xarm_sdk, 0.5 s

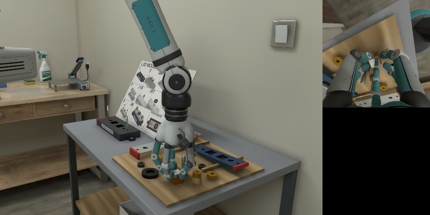R 296 -463 42, 0 0 -100, 27 96 0, 36, tips 0 -25 147, 25 -8 147, 16 21 147, -16 22 147, -26 -8 147. Base. Camera -347 -787 413, 84 48 -26, 50 -87 1
arm.set_servo_cartesian([296.2, -462.6, 42.4, 179.9, 0.2, 164.5])
arm.set_gripper_position(192)
arm.move_thumb(0.0, -24.5, 147.1)
arm.move_index(25.5, -8.2, 147.1)
arm.move_middle(15.5, 21.5, 146.9)
arm.move_ring(-15.6, 21.5, 146.9)
arm.move_little(-25.5, -8.1, 147.1)
base.move(0.0, 0.0, 0.0)

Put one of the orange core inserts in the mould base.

arm.set_servo_cartesian([296.5, -463.0, 39.2, 179.9, 0.3, 164.5])
arm.set_gripper_position(129)
arm.move_thumb(0.0, -22.3, 145.7)
arm.move_index(17.3, -5.4, 145.5)
arm.move_middle(11.0, 15.2, 145.2)
arm.move_ring(-9.6, 13.3, 146.0)
arm.move_little(-17.1, -5.6, 145.6)
